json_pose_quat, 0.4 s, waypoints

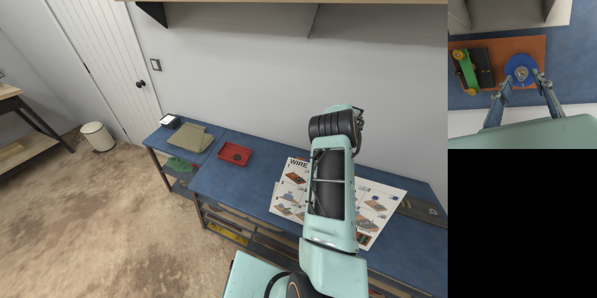R 676 -112 930, 1 0 -100, -16 99 0, 50. Base. Camera -5 165 1543, 65 26 -71, 37 -93 0
{"arm": {"position": [0.676, -0.112, 0.930], "rotation": [0.004, -0.080, 0.997, 0.000], "gripper": 0.050}, "base": [0.000, 0.000, 0.000]}

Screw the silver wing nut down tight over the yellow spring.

{"arm": {"position": [0.675, -0.113, 0.931], "rotation": [0.004, -0.503, 0.864, 0.001]}, "base": [0.000, 0.001, 0.000]}
